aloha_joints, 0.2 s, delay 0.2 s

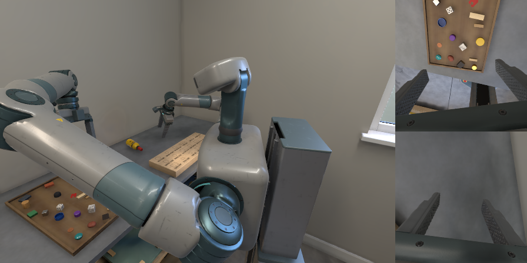R joints 70 91 -62 117 -110 85 -13, 507 -615 90, 36 -26 -90, 55 -72 43, 80. L joints 118 3 -102 71 124 -104 63, 581 -16 239, -17 19 -97, -5 -98 -18, 128. Torso joints 620. Base. Camera 43 518 614, 18 -90 -40, -98 -21 2
[2.065, 0.055, -1.782, 1.234, 2.169, -1.818, 1.104, 1.00, 1.219, 1.581, -1.080, 2.046, -1.913, 1.475, -0.220, 0.62, 0.620, 0.000, 0.000, 0.000]

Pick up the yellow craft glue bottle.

[2.065, 0.056, -1.781, 1.237, 2.170, -1.817, 1.106, 1.00, 1.365, 1.232, -1.112, 1.684, -1.735, 1.725, 0.400, 0.62, 0.621, 0.000, 0.000, 0.000]
